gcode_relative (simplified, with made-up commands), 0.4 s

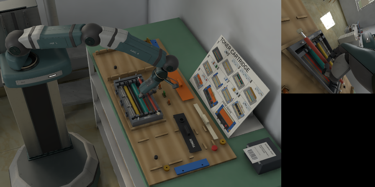R 308 513 94, -32 13 -94, 1 -99 -14, 1, tips 18 34 107, 20 56 108, 7 45 63. Base. Camera 1498 44 1386, -66 24 -71, 34 94 0

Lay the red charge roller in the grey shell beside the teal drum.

G91 G1 X0.0 Y0.0 Z0.0 A0.0 B0.0 C0.0 S0.0
M100 (base) -11.0 0.0 0.0
